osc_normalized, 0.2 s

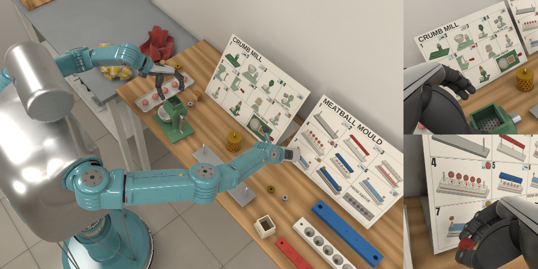R 716 -414 943, 33 31 -89, 69 -72 1, 14, tips 15 32 124, 25 59 125, 6 62 125. L 500 14 1089, -4 -41 -91, -100 10 0, 66, tips 15 -6 124, 24 -87 126, 6 -87 125. Base. Camera -13 -752 2150, 37 42 -83, 76 -65 1

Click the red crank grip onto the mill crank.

[-0.038, 0.041, 0.255, 0.055, 0.022, -0.030, 1.00, 0.000, 0.000, 0.000, 0.000, 0.000, 0.000, 0.000, 0.000, 0.000, 0.000, 0.000, 0.000, 0.000, 0.000, 0.000, -0.38, 0.000, 0.000, 0.000, 0.000, 0.000, 0.000, 0.000, 0.000, 0.000, 0.000, 0.000, 0.000]
